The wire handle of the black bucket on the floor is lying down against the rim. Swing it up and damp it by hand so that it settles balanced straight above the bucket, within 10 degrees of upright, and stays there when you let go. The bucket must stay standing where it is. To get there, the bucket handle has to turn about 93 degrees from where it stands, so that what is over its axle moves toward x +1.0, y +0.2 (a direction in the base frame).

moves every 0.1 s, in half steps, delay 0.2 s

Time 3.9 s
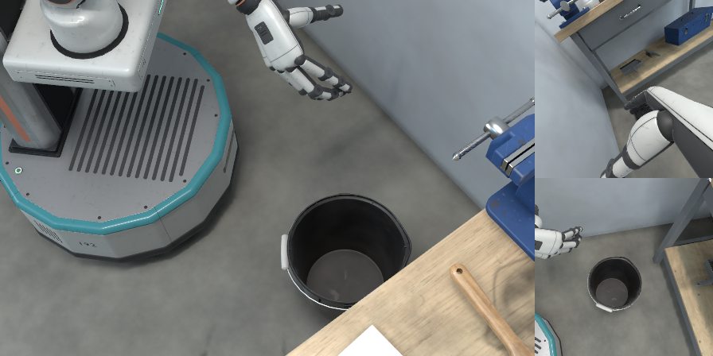C561 R508797488580556522504532405136t521485675i530648677m506649678r482650673l460647646e391671513

hold
R499510488502504503500t500506501i500494501m500494500r500494500l500496502
R501528473507512507500t500511501i500489501m500488500r500488500l500492504
R499552455512522511500t500512501i500488500m500488500r500488500
R495572441515530516500t500512500i500489500m500488500r500488500
R487584434517534518500t500512500i500488500m500488500r500488500l501497502
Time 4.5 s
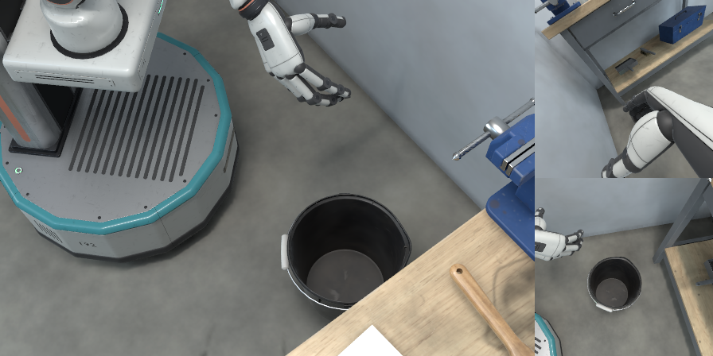C561 R508801484579558520497535407124t521494677i530638678m506640678r482640673l460641649e394672512

R481586436517534515500t500512500i500488500m500488500r500488500l501496502
R471586435517534515500t500512500i500489500m500488500r500488500l500496502
R464584435514536514500t500511500i500488500m500488500r500488500l500493503
R458580437512536514500t500510500i500488500m500488500r500488500l500492503
